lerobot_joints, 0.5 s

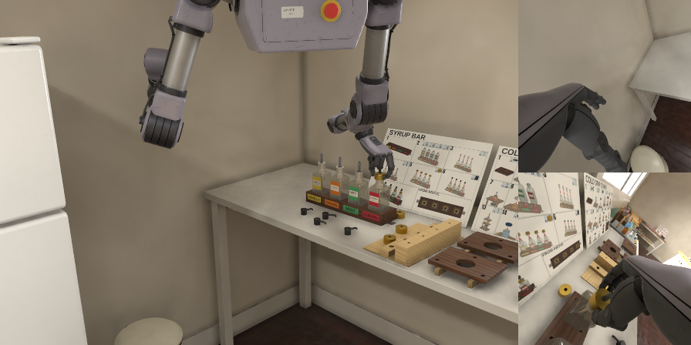R joints 12 3 64 -18 -107 145, 360 -378 169, 0 0 -100, -84 -54 0, 35, tips 15 20 125, 23 70 126, 5 70 125, -12 43 56, -28 40 51. L joints -5 21 128 15 -84 13, 430 331 396, 0 0 -100, -100 0 0, 96, tips 15 12 123, 26 -105 124, 5 -106 125, -16 -106 122, -40 -102 103. Torso joints 732. Base. Camera -1242 318 703, 94 -16 -29, -18 -98 -4
{"right_j1.pos": 12.3, "right_j2.pos": 3.0, "right_j3.pos": 64.0, "right_j4.pos": -17.7, "right_j5.pos": -107.2, "right_j6.pos": 145.0, "right_grip.pos": 37, "right_thumb_x.pos": 14.9, "right_thumb_y.pos": 19.9, "right_thumb_z.pos": 124.5, "right_index_x.pos": 22.6, "right_index_y.pos": 70.5, "right_index_z.pos": 125.6, "right_middle_x.pos": 5.0, "right_middle_y.pos": 69.7, "right_middle_z.pos": 125.1, "right_ring_x.pos": -11.8, "right_ring_y.pos": 42.6, "right_ring_z.pos": 55.6, "right_little_x.pos": -27.7, "right_little_y.pos": 40.0, "right_little_z.pos": 51.0, "left_j1.pos": -5.3, "left_j2.pos": 20.5, "left_j3.pos": 128.4, "left_j4.pos": 15.1, "left_j5.pos": -84.4, "left_j6.pos": 12.6, "left_grip.pos": 100, "left_thumb_x.pos": 15.0, "left_thumb_y.pos": 12.0, "left_thumb_z.pos": 123.1, "left_index_x.pos": 25.9, "left_index_y.pos": -105.4, "left_index_z.pos": 124.4, "left_middle_x.pos": 5.0, "left_middle_y.pos": -106.2, "left_middle_z.pos": 125.3, "left_ring_x.pos": -16.1, "left_ring_y.pos": -106.3, "left_ring_z.pos": 121.7, "left_little_x.pos": -39.7, "left_little_y.pos": -102.0, "left_little_z.pos": 103.2, "t1.pos": 731.6, "forward.pos": 0.0, "left.pos": 0.0, "turn_left.pos": 0.0}

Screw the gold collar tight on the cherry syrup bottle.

{"right_j1.pos": 1.0, "right_j2.pos": -0.1, "right_j3.pos": 75.4, "right_j4.pos": -35.2, "right_j5.pos": -89.1, "right_j6.pos": 111.7, "right_grip.pos": 47, "right_thumb_x.pos": 14.8, "right_thumb_y.pos": 16.8, "right_thumb_z.pos": 124.5, "right_index_x.pos": 23.6, "right_index_y.pos": 76.5, "right_index_z.pos": 125.7, "right_middle_x.pos": 5.0, "right_middle_y.pos": 76.4, "right_middle_z.pos": 125.2, "right_ring_x.pos": -11.6, "right_ring_y.pos": 40.6, "right_ring_z.pos": 64.3, "right_little_x.pos": -27.5, "right_little_y.pos": 38.0, "right_little_z.pos": 57.9, "left_j1.pos": -5.4, "left_j2.pos": 20.5, "left_j3.pos": 128.4, "left_j4.pos": 15.1, "left_j5.pos": -84.4, "left_j6.pos": 12.6, "left_grip.pos": 100, "left_thumb_x.pos": 15.0, "left_thumb_y.pos": 11.9, "left_thumb_z.pos": 123.1, "left_index_x.pos": 25.9, "left_index_y.pos": -105.4, "left_index_z.pos": 124.4, "left_middle_x.pos": 5.0, "left_middle_y.pos": -106.2, "left_middle_z.pos": 125.3, "left_ring_x.pos": -16.1, "left_ring_y.pos": -106.3, "left_ring_z.pos": 121.7, "left_little_x.pos": -39.7, "left_little_y.pos": -102.0, "left_little_z.pos": 103.2, "t1.pos": 731.6, "forward.pos": 0.0, "left.pos": 0.0, "turn_left.pos": 0.0}
